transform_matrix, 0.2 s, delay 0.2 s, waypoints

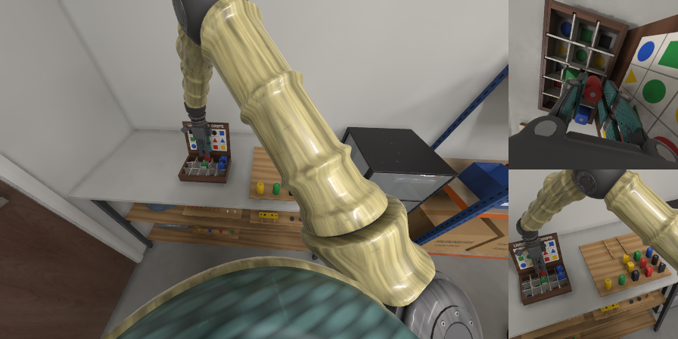R 843 -78 106, -7 4 -100, 88 -47 -8, 31. Base. Head -24 46. Camera 124 -33 661, 64 -28 -72, -41 -91 0
matrix: 0.472 0.879 -0.067 0.843 0.882 -0.470 0.037 -0.078 0.001 -0.077 -0.997 0.106; gripper: 0.031
base: 0.000 0.000 0.000
head: -0.418 0.799

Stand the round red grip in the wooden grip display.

matrix: 0.471 0.880 -0.065 0.842 0.882 -0.470 0.036 -0.078 0.002 -0.074 -0.997 0.078; gripper: 0.000
base: 0.000 0.000 0.001
